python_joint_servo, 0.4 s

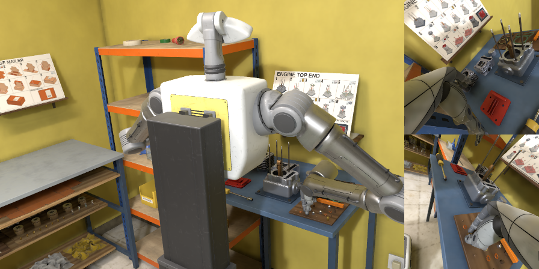R joints 15 52 -67 127 12 -50 40, 405 -138 27, -3 3 -100, 73 68 0, 0, tips 17 41 134, 17 63 135, 7 47 76, -10 44 68. L joints 7 55 -21 135 40 -72 27, 505 296 181, 0 0 -100, -91 41 0, 104, tips 9 10 133, 25 -112 135, 6 -113 135, -11 -113 131. Torso joints 882. Base. Camera -872 -707 817, 73 61 -31, 62 -78 -8
right.servo_j([0.261, 0.916, -1.163, 2.224, 0.209, -0.878, 0.694])
right.gripper.move(0.000)
right.move_thumb(0.017, 0.041, 0.134)
right.move_index(0.017, 0.063, 0.135)
right.move_middle(0.007, 0.047, 0.076)
right.move_ring(-0.010, 0.044, 0.068)
left.servo_j([0.126, 0.963, -0.372, 2.349, 0.699, -1.261, 0.475])
left.gripper.move(0.104)
left.move_thumb(0.009, 0.010, 0.133)
left.move_index(0.025, -0.112, 0.135)
left.move_middle(0.006, -0.113, 0.135)
left.move_ring(-0.011, -0.113, 0.131)
torso.move(0.882)
base.move(0.000, 0.000, 0.000)

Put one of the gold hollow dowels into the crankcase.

right.servo_j([0.278, 0.925, -1.156, 2.257, 0.227, -0.911, 0.704])
right.gripper.move(0.001)
right.move_thumb(0.017, 0.047, 0.133)
right.move_index(0.018, 0.058, 0.134)
right.move_middle(0.007, 0.047, 0.073)
right.move_ring(-0.011, 0.044, 0.064)
